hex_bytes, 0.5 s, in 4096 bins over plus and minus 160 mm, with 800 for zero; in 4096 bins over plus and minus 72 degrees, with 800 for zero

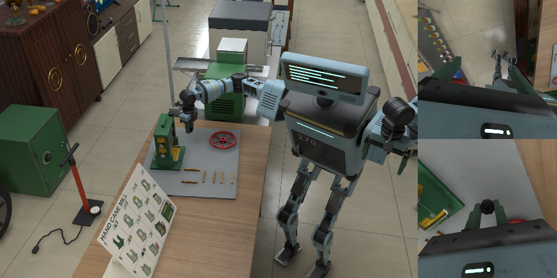R -149 1305 1757, -1 100 0, 49 0 87, 29. L 551 897 989, 0 100 0, -76 0 65, 110. Base. Camera 1390, -2 62 79, 100 3 0

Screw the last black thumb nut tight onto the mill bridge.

5BD4D4354800800800D2A800800800800800800000800800800
